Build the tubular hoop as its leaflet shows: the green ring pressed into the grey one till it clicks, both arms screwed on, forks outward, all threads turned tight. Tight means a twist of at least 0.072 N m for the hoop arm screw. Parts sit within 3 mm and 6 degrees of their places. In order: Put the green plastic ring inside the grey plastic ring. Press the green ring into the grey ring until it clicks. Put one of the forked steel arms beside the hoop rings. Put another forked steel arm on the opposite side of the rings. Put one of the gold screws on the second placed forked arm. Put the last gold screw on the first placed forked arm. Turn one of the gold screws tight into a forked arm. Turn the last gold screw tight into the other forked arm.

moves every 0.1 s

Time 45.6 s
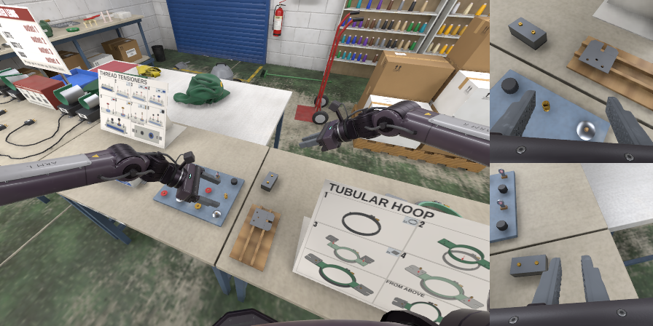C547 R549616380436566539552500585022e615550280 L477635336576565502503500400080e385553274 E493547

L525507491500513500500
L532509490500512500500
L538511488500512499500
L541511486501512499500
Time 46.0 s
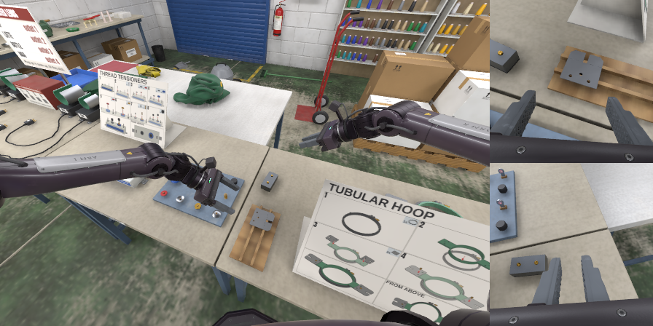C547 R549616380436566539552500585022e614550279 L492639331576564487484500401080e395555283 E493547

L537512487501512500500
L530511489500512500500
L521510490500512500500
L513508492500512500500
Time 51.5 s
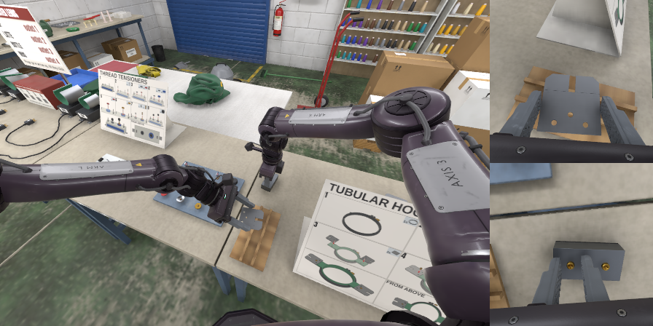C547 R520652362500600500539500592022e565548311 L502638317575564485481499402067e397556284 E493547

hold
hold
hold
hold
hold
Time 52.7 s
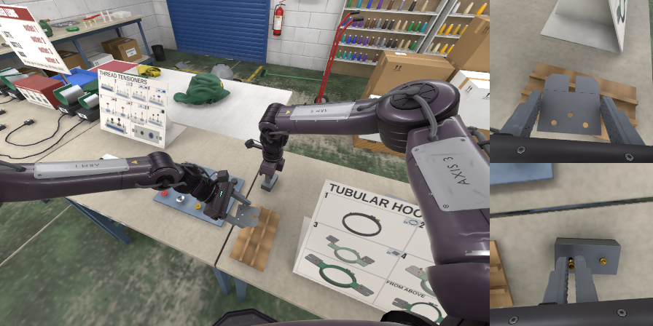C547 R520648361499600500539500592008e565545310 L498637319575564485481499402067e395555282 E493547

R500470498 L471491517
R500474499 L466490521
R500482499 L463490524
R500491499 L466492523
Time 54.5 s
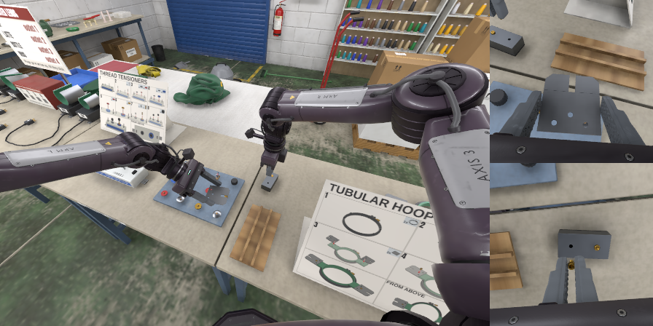C547 R520638361500600500539500592008e567539309 L474634335575564485481499402067e392550280 E493547

B500499498
B502494491
B504487481
B505479471
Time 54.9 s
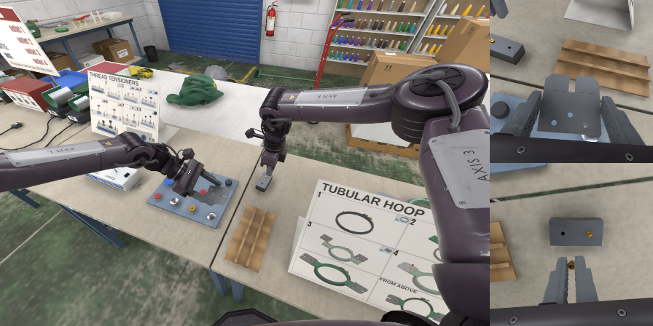C547 R521637362500600500539500592008e567539310 L475634336576564485481500402067e392551279 E493547

B506473461
B507467452
B508462445
B509457439
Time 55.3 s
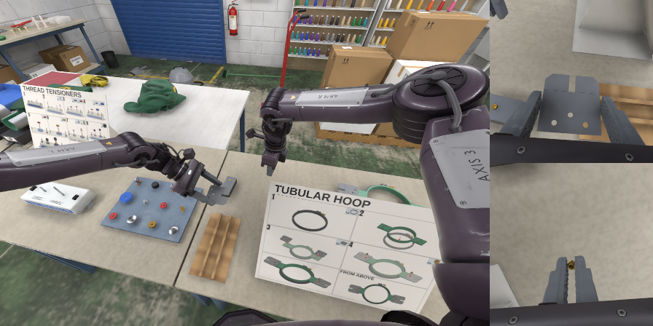C547 R521638361500600500539500592008e563539309 L475634335575564485481499402067e389550276 E493547

B509453433
B510450428
B510448424
B510447423
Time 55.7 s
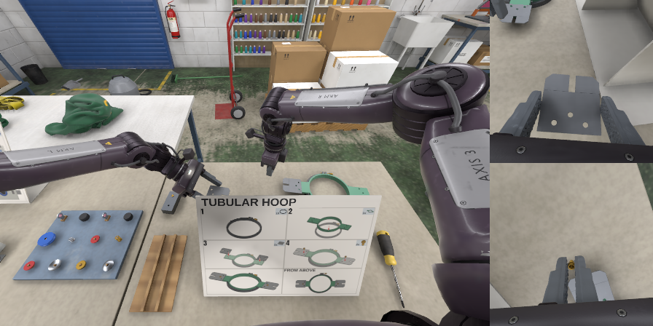C547 R521638361500600500539500592008e562538309 L475634335575564485481499402067e388550274 E493547

B510446422
B510446423
B510448425
L500499498501500500500 B510451428
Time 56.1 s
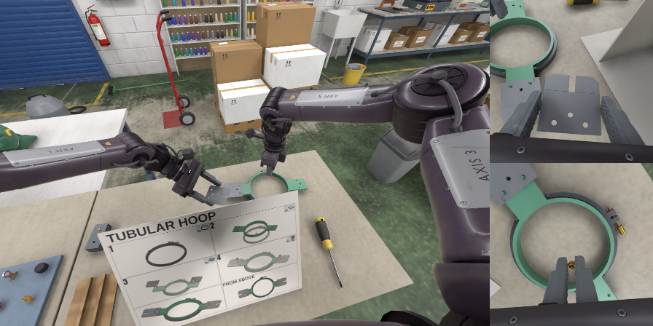C547 R520638361499600500539500592008e562538309 L474634335575564485481499402067e387550275 E493547

B509454433
B508458439
B508463446
B507468454
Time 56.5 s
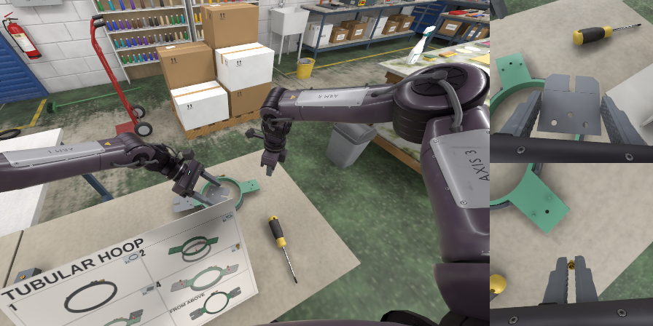C547 R520638361499600500539500592008e563538309 L474634335575564485481500402067e388550276 E493547

B506474462
B505480471
B503487481
B501494492
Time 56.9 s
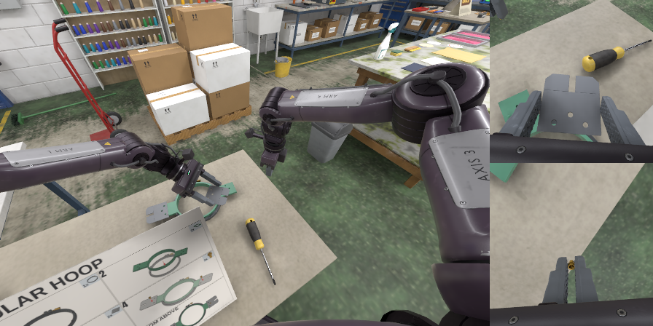C547 R520638361499600500539500592008e565538309 L474634335575564485481500402067e390550278 E493547

hold
hold
hold
hold
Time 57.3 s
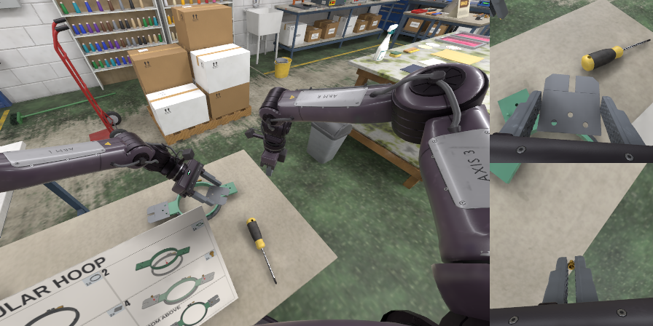C547 R521638361500600500539500592008e568538309 L475634335576564485481500402067e393550280 E493547

hold
hold
hold
hold
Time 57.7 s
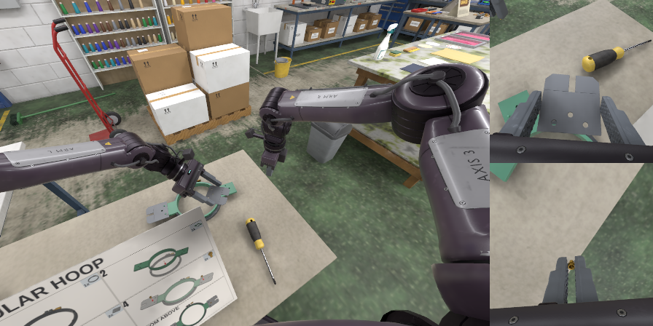C547 R520638361500600500539500592008e567539309 L474634335575564485481500402067e392550279 E493547

hold
E512500
E538500
E572499
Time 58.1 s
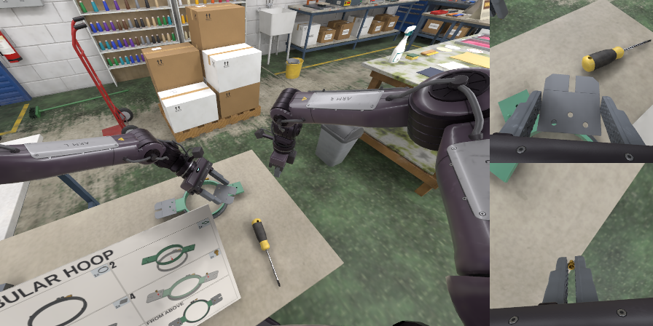C547 R532638359500600500547500588008e574539302 L484634337574564478472500404067e397550289 E498547

E601498
E616498
E613498
E592499
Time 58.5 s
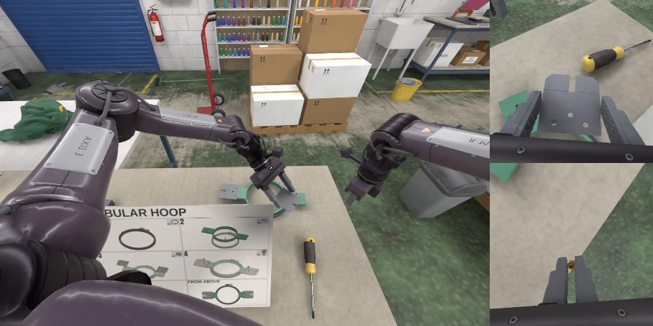C547 R590638327500600500583500556008e601539258 L537634330555564447430500428067e438551328 E526546

E558499
hold
hold
hold
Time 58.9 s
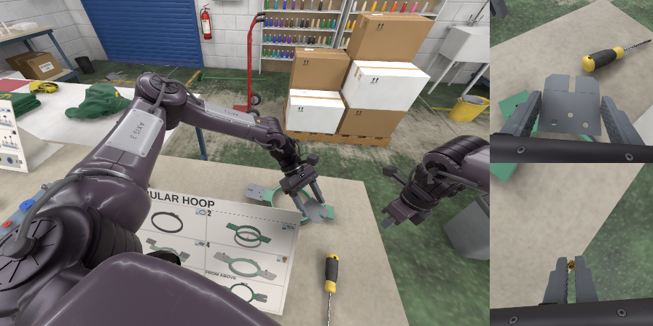C546 R603638313500600500590500544008e604539243 L551634323547564439421500439067e453551336 E534546

hold
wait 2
L502502503500493500500
L504506507500487500500
L505510510500485500500
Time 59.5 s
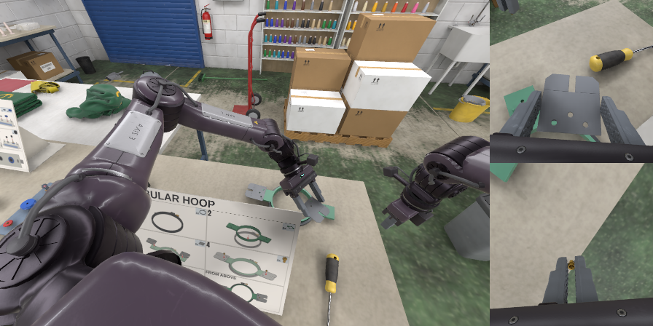C546 R603638313500600500590500544008e604539243 L553636325552564444427500432067e450553336 E534546

L506512514500484500500
L508514516500484499500
L509516516500485499500
L509515515500485500500
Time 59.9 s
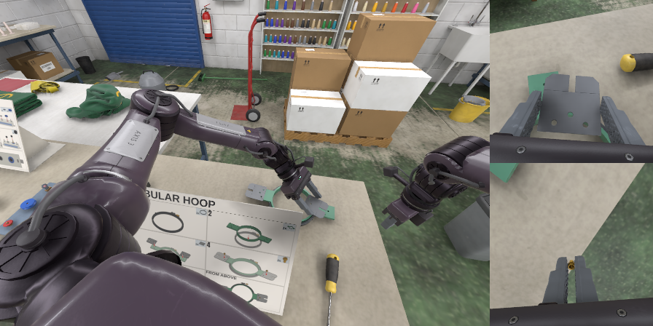C546 R604638313500600500590500544008e604539242 L556642332565564458445500416067e447559336 E534546

L508513512501484500500
L507509508501484500500
L505506505500486500500
L503502502500491500500
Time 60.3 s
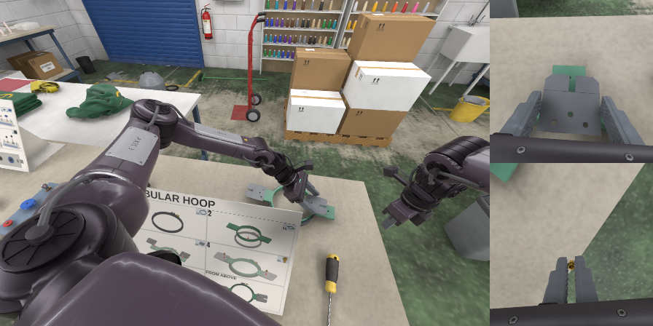C546 R603638313500600500590500544008e604539242 L560647337572564474466500406067e445564335 E534546

hold
L500499499
hold
L501499498
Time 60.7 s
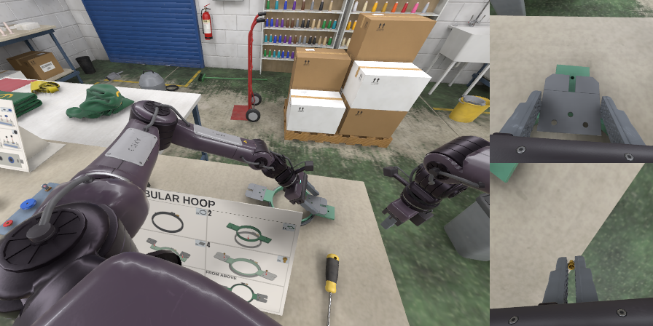C546 R604638313500600500590500544008e604539243 L560648337573564476469500405067e444565335 E534546

L505500497
L511500495
L517501493501500499500
L521501491
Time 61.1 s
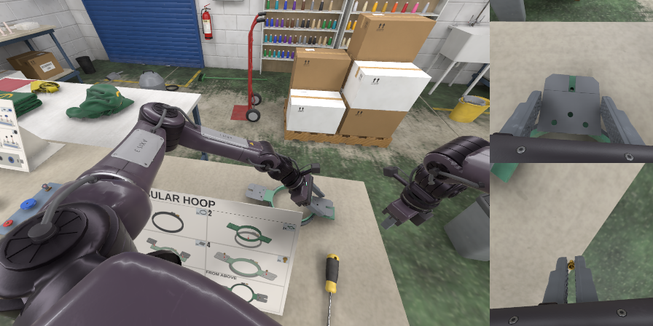C546 R604638313500600500590500544008e604539243 L566648335573564476469501405067e448566335 E534546

L522501491
L520502492
L515503493
L510503495
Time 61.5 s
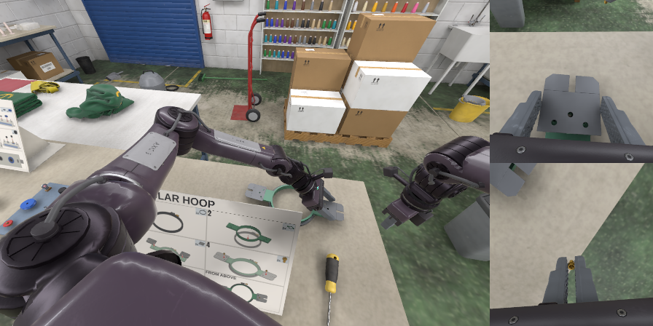C546 R603638313500600500590500544008e604539243 L574650332573564476469501405067e456568335 E534546

L505504498
L501505498
L499505499
L499504500
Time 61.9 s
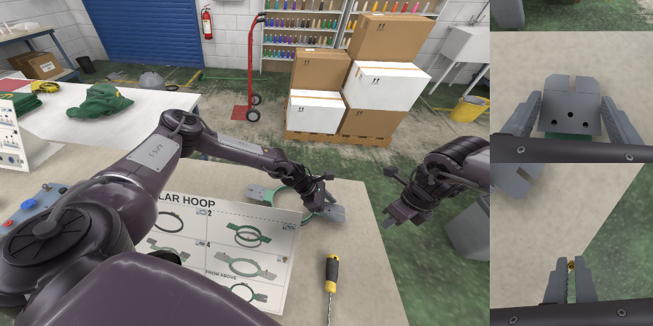C546 R604638313500600500590500544008e604539243 L575652332574563476469501405067e458570335 E534546

L498504500
L498505500
hold
hold
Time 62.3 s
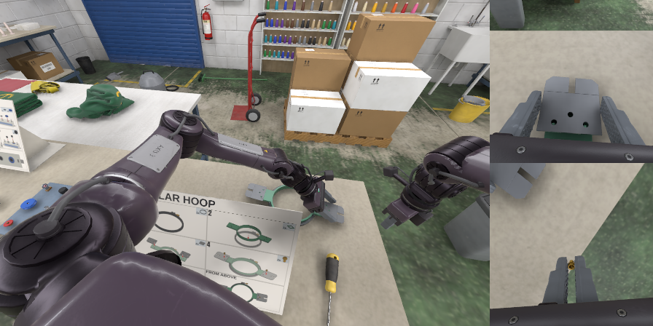C546 R604638313500600500590500544008e604539243 L575652332574563476469500405067e458570335 E534546

hold
L497496500501500500500
L495489501501500499500
L487485504499500497500
